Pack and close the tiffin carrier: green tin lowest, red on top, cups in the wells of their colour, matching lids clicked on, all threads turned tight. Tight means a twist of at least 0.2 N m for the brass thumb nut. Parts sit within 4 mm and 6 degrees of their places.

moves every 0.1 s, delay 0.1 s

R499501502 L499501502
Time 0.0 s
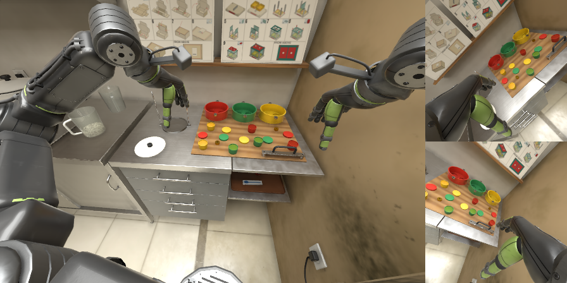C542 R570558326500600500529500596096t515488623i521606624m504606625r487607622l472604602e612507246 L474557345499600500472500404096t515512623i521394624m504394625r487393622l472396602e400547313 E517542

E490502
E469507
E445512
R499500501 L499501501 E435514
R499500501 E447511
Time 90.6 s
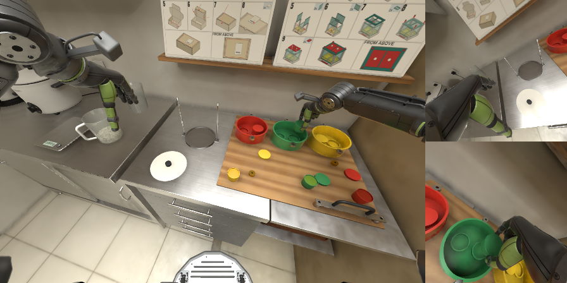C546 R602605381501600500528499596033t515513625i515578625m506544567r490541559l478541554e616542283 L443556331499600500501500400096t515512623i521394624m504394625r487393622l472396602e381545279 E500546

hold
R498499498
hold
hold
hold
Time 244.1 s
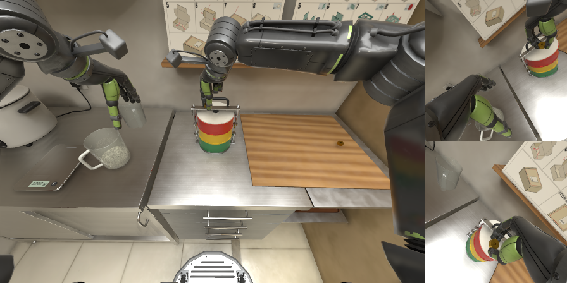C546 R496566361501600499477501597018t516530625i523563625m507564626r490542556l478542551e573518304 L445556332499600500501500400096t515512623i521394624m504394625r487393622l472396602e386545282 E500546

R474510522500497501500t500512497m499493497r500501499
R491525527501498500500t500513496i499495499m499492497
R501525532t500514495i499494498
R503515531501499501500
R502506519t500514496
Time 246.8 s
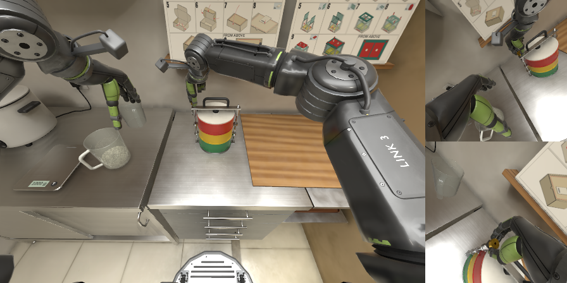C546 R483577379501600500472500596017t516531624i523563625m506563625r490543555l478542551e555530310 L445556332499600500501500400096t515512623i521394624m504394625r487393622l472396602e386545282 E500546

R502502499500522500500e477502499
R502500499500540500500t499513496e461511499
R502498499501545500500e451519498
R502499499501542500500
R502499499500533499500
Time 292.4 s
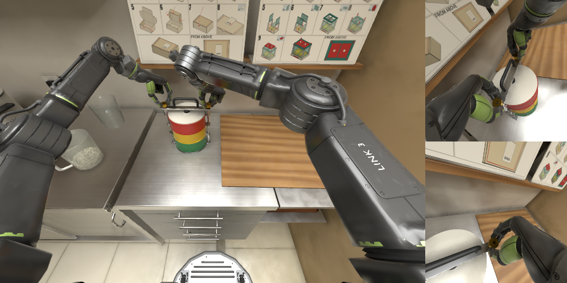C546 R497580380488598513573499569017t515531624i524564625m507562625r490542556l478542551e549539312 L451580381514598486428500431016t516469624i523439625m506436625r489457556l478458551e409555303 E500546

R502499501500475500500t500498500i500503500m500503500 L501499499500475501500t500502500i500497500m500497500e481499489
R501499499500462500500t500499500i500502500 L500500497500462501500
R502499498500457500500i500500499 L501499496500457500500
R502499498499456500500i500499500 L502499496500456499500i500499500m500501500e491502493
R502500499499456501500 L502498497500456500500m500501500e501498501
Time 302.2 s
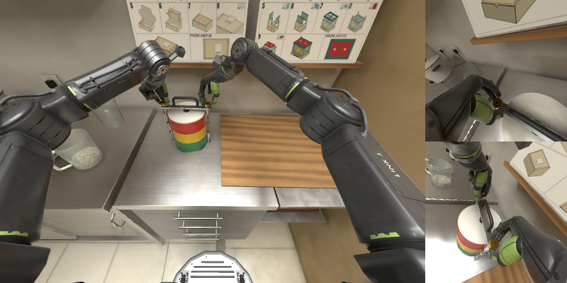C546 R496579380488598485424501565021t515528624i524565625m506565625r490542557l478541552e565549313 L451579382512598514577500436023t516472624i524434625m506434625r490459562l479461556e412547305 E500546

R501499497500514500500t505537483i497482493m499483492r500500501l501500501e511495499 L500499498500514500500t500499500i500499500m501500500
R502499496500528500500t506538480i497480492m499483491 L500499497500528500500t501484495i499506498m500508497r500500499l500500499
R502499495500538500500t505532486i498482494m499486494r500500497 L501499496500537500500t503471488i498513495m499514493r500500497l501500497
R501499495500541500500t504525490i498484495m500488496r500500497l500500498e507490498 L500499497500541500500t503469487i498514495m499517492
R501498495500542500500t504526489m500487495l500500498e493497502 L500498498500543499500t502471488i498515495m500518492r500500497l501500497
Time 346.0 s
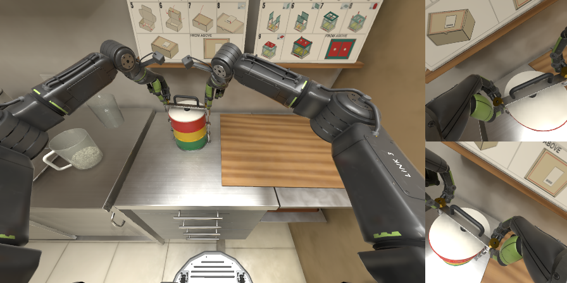C546 R497580380482598498497501600017t514531624i523563625m506562624r490540563l479539558e570547312 L452580386519598496485499401014t520467624i523437624m505437624r491460563l479461557e402550299 E500546

Rt506536482i498483493m499484492r500500497l501501498 L502498500501515500500t495476490i499510497m501512495l501499498
Rt506537482i498481493m499483492r500500497l500500498 Lt493480492i500507498m500509497r500500497l500499498
Rt506535484i497482494m499484493r500500497l500500498 Lt492478491m500510497l500500498
Rt505531487i497485495m499486494 Lt495479492l500500498
Rt502516495i498493497m500494497r500500499 L501498499500495500500t496490497i499503499m500505498l500500499
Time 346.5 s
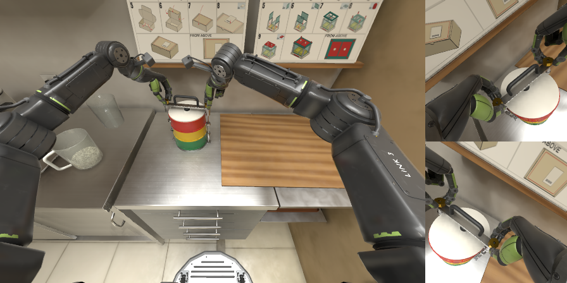C546 R497580380482598498497501600015t514531624i524563625m506561624r490540559l479540554e570547312 L452580386518598493464500407014t520467624i524438624m505437625r491460559l479460553e404552300 E500546

Rt501500500i501500500m501500500r500500502l500500501 L500498499500488500500t501500500i499500500m500500499r500500501l500500501e497494498
R501497499t500498500i501502500m500503500 L500497499500484500500t501502500i500497500m500498499
R501495499t500497500i501504500m500504500r500500501 L500494499500484500500t501504500i500495500m500496500
R501487499t500495500i500507500m500506500r500500502l500500502 L500486498500489500500t498507499i500493500m501494500r500500502l500500502
R502476498501500500500t501495500i499505500l501499502 L500476497501495500500t495507500i500496501m501496501r500500503l501501503
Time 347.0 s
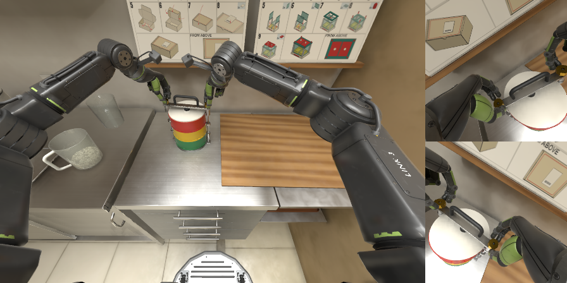C546 R497579380482598498497501600022t514528624i525565625m506564624r491540560l479540555e570547312 L452579386519598497485500401021t521471625i523436624m505435624r491460560l479460554e402549299 E500546

R511469495502500500500m500503501r500500502l501499503 L495469488505498502500t495504500i500498501m501498501r500500504l501502503
R524469490504500499500t501499500m500502501r500500502l500500502 L487469475510497504500i500499501m500499501l500501503
R537475486506501498500r500500502l500500502 L479473464514495505500t498500500r499500502
R543482484507501497500r500500502e540493487 L476479458517494505500r499500502
R547488483508501497500l500500501 L474484457518494505500l500500501
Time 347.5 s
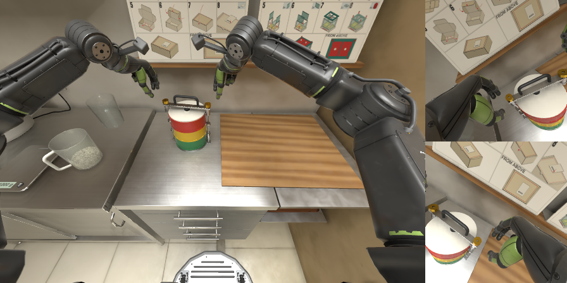C546 R509565376484599506498494600031t515523624i524570625m506570625r491540564l479539558e578541310 L444564375513598516495517402032t516477624i523430625m506430626r490460565l479461559e392545290 E500546

R548491483508501497500r499500502l500500501 L473487458517495506500
R548495484508501497500 L476490462514496506500
R549496484508501496500 L480492468510496504500
R549496483508501496500 L487495478506497503500
R548495483509501497500e537504469
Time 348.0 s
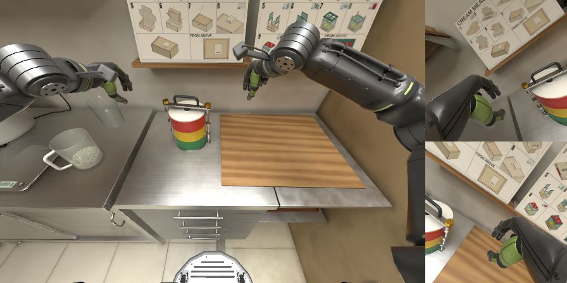C546 R535561369491597522499478597031t515523624i524570625m506570625r490540566l479539560e603542299 L431557357501590543501543410032t515477624i523430625m506430626r490460566l479461559e375548268 E500546

R548495484509502497500e536505466 L500499498
R548495484508502496500e533505464 L501499500
R547496483507501496500
R546495483507501497500
R542495485506501498500
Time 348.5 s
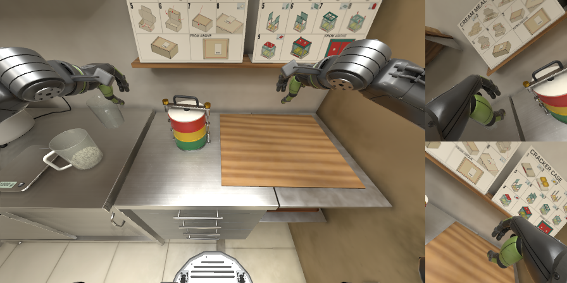C546 R559559361497593536500463593031t515523624i524570625m506570625r490540566l479539560e622546279 L430557356500590544501544410032t515477624i523430625m506430626r490460566l479461559e374549265 E500546

R537496487504500498500
R524498491503500499500
hold
R501499499
hold
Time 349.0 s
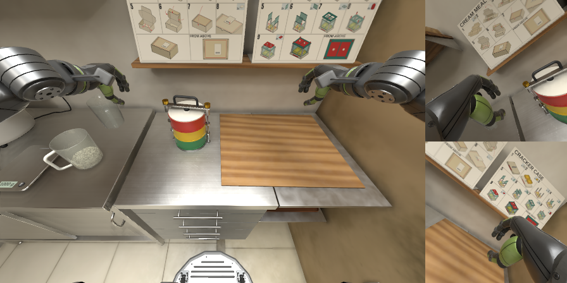C546 R575558357499590544500456590031t515523624i524570625m506570625r490540566l479539560e630549264 L430557356500590544501544410032t515477624i523430625m506430626r490460566l479461559e374549266 E500546

hold
hold
hold
R499498499 L499499499
hold
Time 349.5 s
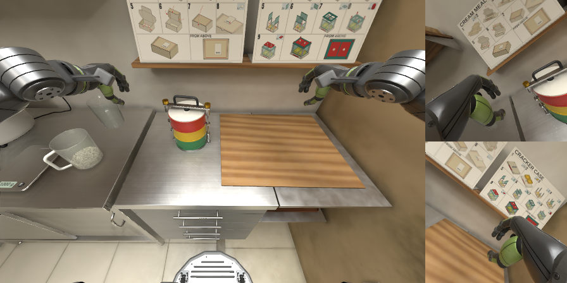C546 R575558357499590543500457590031t515523624i524570625m506570625r490540566l479539560e630549264 L430557356500590543501543410032t515477624i523430625m506430626r490460566l479461559e374549266 E500546

L499499499
hold
hold
R500499498
hold
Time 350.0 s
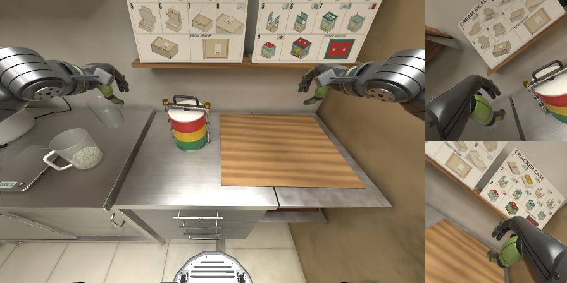C546 R574557357499590543500457590031t515523624i524570625m506570625r490540566l479539560e630549265 L429557356500590543501543410032t515477624i523430625m506430626r490460566l479461559e374549266 E500546

hold
hold
hold
hold
hold
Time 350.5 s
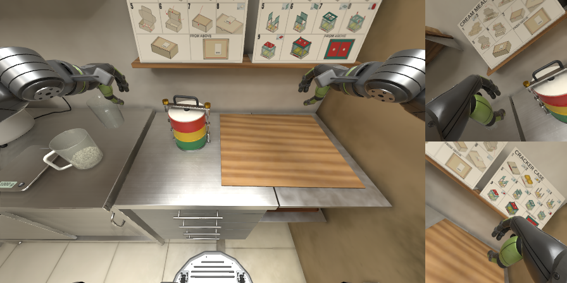C546 R574557357499590543500457590031t515523624i524570625m506570625r490540566l479539560e630549265 L429557356500590543501543410032t515477624i523430625m506430626r490460566l479461559e374549266 E500546

done
